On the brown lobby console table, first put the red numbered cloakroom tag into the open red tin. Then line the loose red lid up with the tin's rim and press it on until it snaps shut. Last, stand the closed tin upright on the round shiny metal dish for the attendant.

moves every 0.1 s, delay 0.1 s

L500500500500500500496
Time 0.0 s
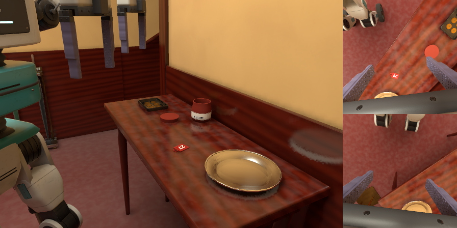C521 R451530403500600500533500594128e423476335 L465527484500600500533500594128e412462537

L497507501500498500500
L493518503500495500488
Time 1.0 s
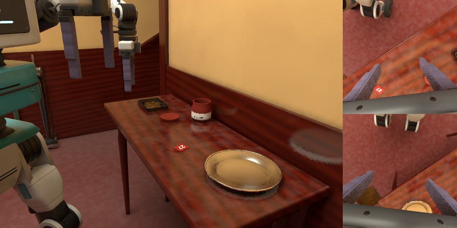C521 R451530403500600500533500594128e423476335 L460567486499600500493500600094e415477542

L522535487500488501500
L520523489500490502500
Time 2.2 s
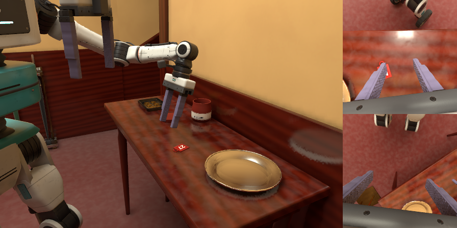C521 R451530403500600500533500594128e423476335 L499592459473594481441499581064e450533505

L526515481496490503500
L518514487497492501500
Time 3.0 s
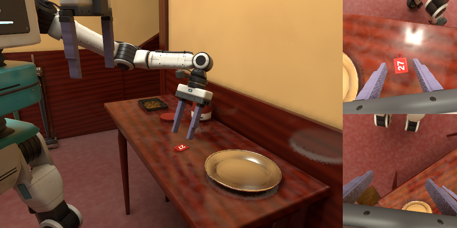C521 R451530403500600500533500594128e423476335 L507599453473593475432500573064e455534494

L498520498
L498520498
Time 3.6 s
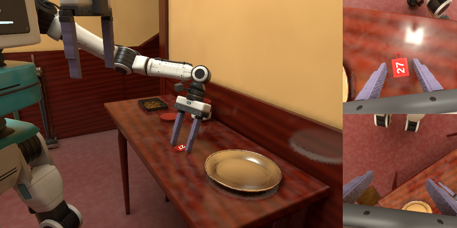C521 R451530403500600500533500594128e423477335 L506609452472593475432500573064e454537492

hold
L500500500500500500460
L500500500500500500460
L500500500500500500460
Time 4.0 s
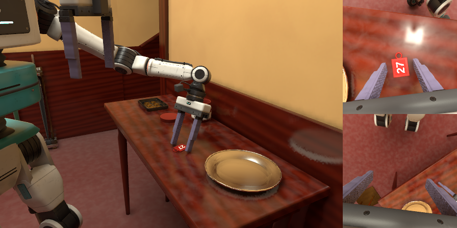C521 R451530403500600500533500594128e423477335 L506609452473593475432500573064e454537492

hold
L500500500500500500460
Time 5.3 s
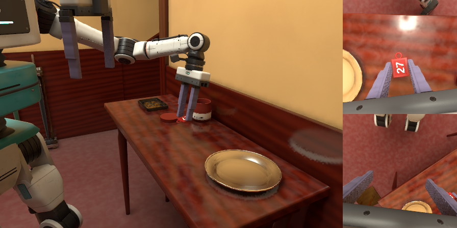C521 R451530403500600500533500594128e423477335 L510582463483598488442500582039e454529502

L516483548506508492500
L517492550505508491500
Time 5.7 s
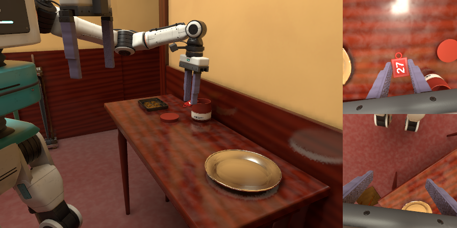C521 R451530403500600500533500594128e423476335 L518575488498600498454500589039e450521514

L517500552505508491500
L517500552505508490500
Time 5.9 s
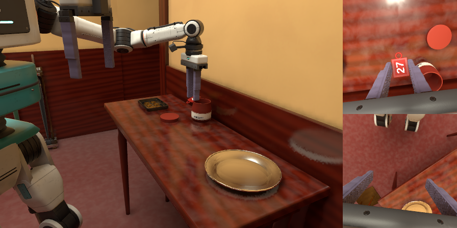C521 R451530403500600500533500594128e423476335 L521575496503600501459500591039e449521516

L517500549504508490500
L516500546504507491500
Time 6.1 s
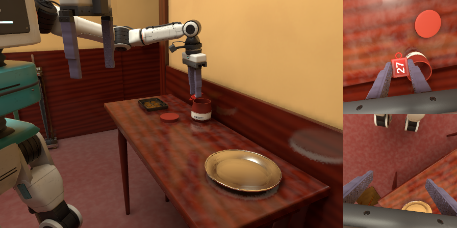C521 R451530403500600500533500594128e423476335 L526575510512599504466500594039e445518522

L513499537503505493500
L508499526502503495500
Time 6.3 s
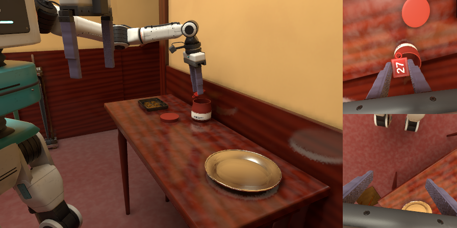C521 R451530403500600500533500594128e423476335 L528575517517598505469500595039e444518524

L504500512
hold
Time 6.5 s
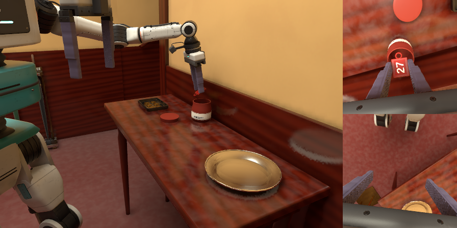C521 R451530403500600500533500594128e423476335 L530575522520598506471500596039e442517525

L501500500
hold
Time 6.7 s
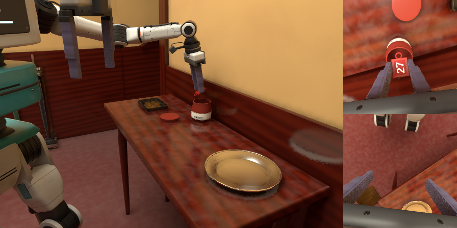C521 R451530403500600500533500594128e423476335 L530575522520598506471500596039e442517525

L500501500
L502509500
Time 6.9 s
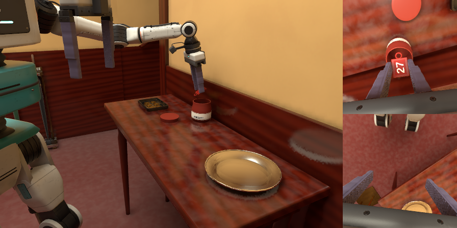C521 R451530403500600500533500594128e423476335 L530575522520598506471500596039e442517525

L504519500
L506527501
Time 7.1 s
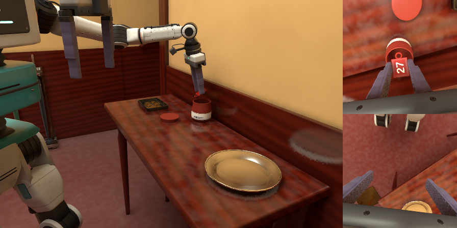C521 R451530403500600500533500594128e423476335 L531579522520598506471500596039e443518524

L507530502e505507492
L506530502
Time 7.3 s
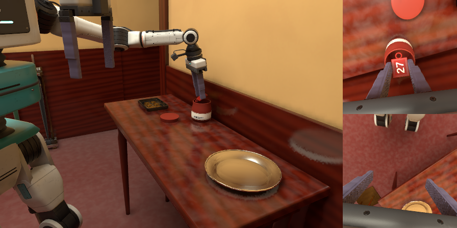C521 R451530403500600500533500594128e423476335 L532586523520598506471500596039e444520522

L506527501
L505522501
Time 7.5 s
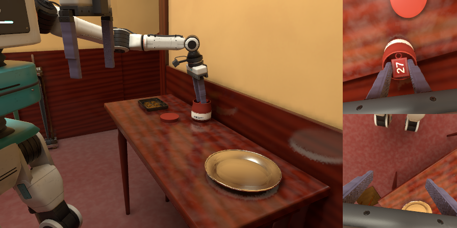C521 R451530403500600500533500594128e423476335 L534592523520598506471500596039e445522520

L503516501500500500510
L501509501500500500505
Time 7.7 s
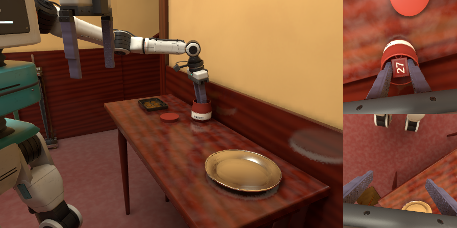C521 R451530403500600500533500594128e423476335 L534596523519598506471500596039e446523518

hold
hold
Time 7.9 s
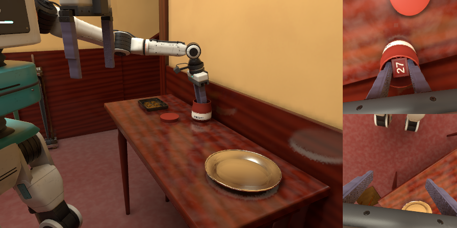C521 R451530403500600500533500594128e423476335 L535597523520598506471500596046e446524518

hold
hold
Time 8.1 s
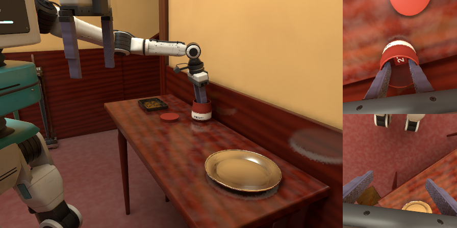C521 R451530403500600500533500594128e423476335 L535597523520598506471500596044e446524518

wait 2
L498489499
L496478499
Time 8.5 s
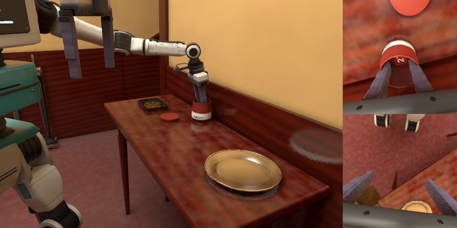C521 R451530403500600500533500594128e423476335 L534595523520598506471500596044e446523519

L494469498
L491464498500501499503
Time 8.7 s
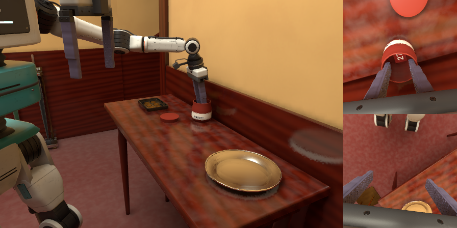C521 R451530403500600500533500594128e423476335 L533588523520598506471500596044e444521521

L481467499501504497500
L469475501501508494527
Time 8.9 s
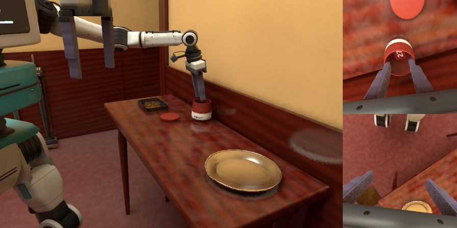C521 R451530403500600500533500594128e423476335 L529581523523597507473499596044e439518528

L460487502501511492500
L456498501501512491538
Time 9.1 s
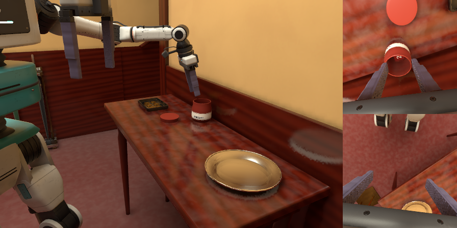C521 R451530403500600500533500594128e423476335 L523577523528596506479500598069e434515533

L455511498500513491500e458422523
L457523498500514491518
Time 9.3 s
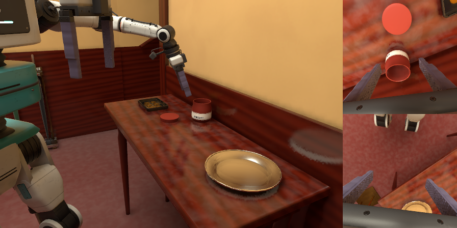C521 R451530403500600500533500594128e423476335 L511579523537593504491499600096e419492543

L463534501499513490500
L471540501499513490500
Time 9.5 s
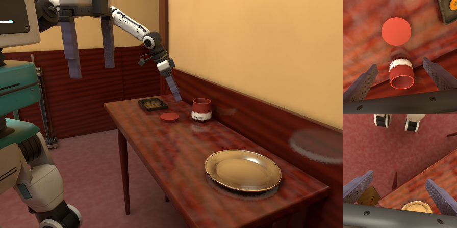C521 R451530403500600500533500594128e423476335 L502586523544590500501499600110e415483543

L480535499499510493500
L486527498499507496500
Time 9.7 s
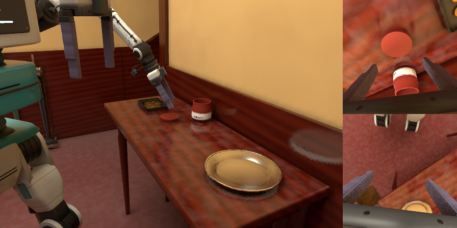C521 R451530403500600500533500594128e423476335 L498593523549587497508499600110e414482543

L493515499
hold
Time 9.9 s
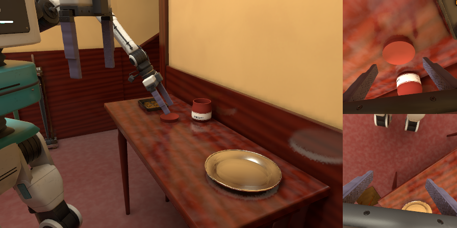C521 R451530403500600500533500594128e423476335 L496598523551586494512500599110e414485544

L499501500500500500500
hold
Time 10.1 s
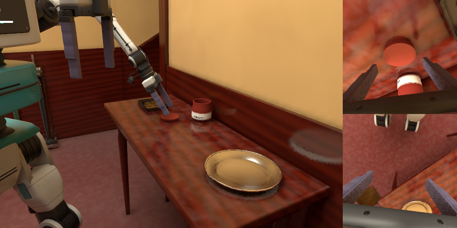C521 R451530403500600500533500594128e423476335 L496598523551586494512500599110e414485544

L500500500
L501500500
L502509500
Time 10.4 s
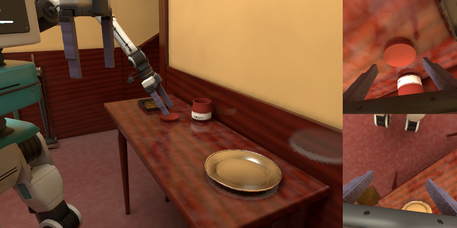C521 R451530403500600500533500594128e423476335 L496599523551586494512500599110e414485544

L504519501
L505522501
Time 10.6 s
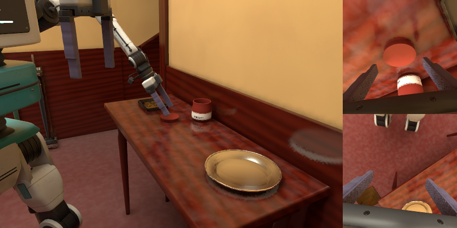C521 R451530403500600500533500594128e423476335 L496601523551586494513500599110e416489544

L504519500
L502511500
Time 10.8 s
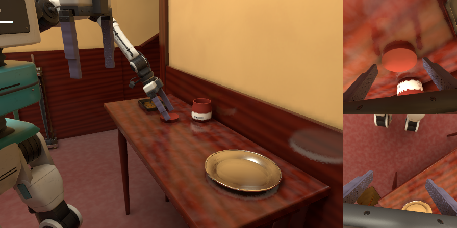C521 R451530403500600500533500594128e423476335 L497606523551586494512500599110e417492544

L501504500
hold
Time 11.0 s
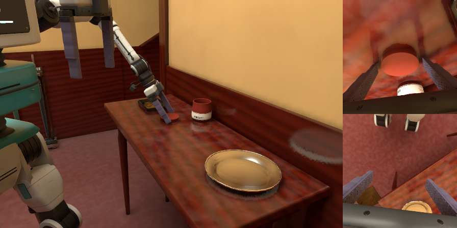C521 R451530403500600500533500594128e423476335 L498608523551586494512500599110e417493544

L500500500500500500460
L500499500500500500460
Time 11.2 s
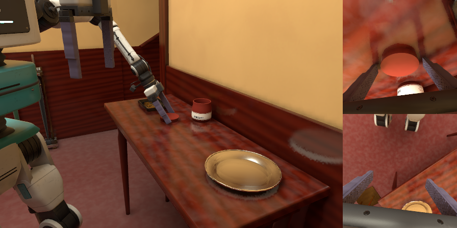C521 R451530403500600500533500594128e423476335 L498608523551586494512500599110e417493544

L500500500500500500460
L500500500
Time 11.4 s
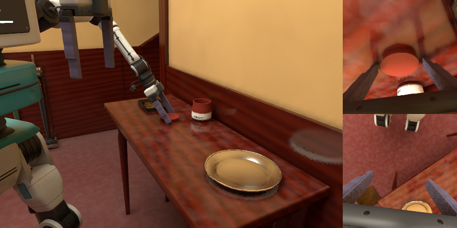C521 R451530403500600500533500594128e423476335 L498608523551586494512500599100e417493544

L500500500500500500460
L500500500500500500490
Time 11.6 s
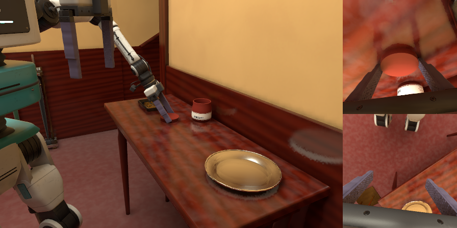C521 R451530403500600500533500594128e423476335 L498608523551586494512500599088e417493544

L500500500500500500490
L500500500500500500490
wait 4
L500489500
L501477500
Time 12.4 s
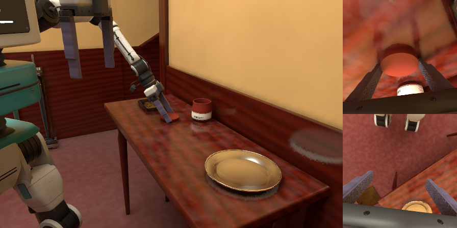C521 R451530403500600500533500594128e423476335 L498608523551586494512500599088e417493544

L502465500501500499500
L505458499503500498500
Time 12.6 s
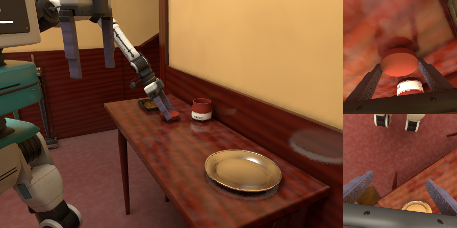C521 R451530403500600500533500594128e423476335 L498601523551586494512500599088e415486544

L515457496503500498500
L526463494503500499500
